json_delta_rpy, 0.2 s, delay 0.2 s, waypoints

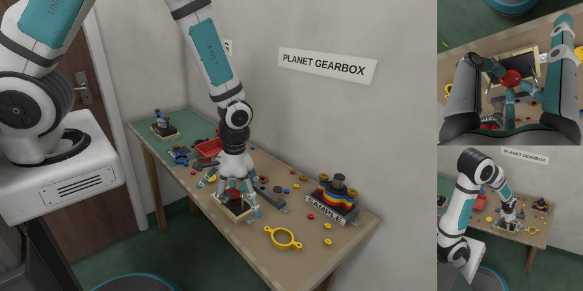R 429 -141 48, -1 0 -100, 94 33 -1, 36, tips 0 -25 133, 100 -33 140, 15 21 133, -16 21 133, -94 -30 144. Base. Camera 106 -549 511, 49 72 -50, 82 -57 -2

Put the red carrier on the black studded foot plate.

{"arm": {"position": {"x": -0.6, "y": 0.2, "z": -2.9}, "rotation": {"roll": 0.1, "pitch": 0.0, "yaw": 0.4}, "grip": 0.13, "thumb": {"thumb_x": 0.0, "thumb_y": 3.7, "thumb_z": -2.7}, "index": {"index_x": 0.2, "index_y": -0.2, "index_z": 0.2}, "middle": {"middle_x": -2.1, "middle_y": -2.6, "middle_z": -1.8}, "ring": {"ring_x": 2.4, "ring_y": -2.4, "ring_z": -1.7}, "little": {"little_x": 1.8, "little_y": 0.0, "little_z": 0.6}}, "base": {"forward": 0.6, "left": -0.7, "turn_left": 0.0}}
